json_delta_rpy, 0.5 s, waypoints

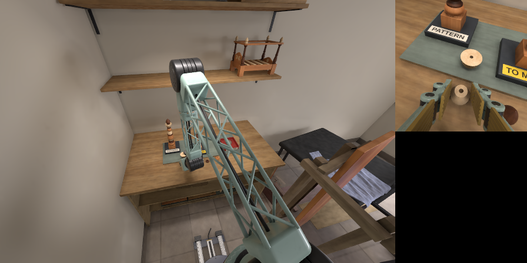R 765 137 43, 63 12 -76, 18 -98 0, 40. Base. Camera 64 191 934, 76 -17 -63, -22 -98 0

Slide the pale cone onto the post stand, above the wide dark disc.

{"arm": {"position": {"x": 41.4, "y": -47.2, "z": 179.6}, "rotation": {"roll": -0.3, "pitch": 0.4, "yaw": -4.0}, "grip": 0.18}}
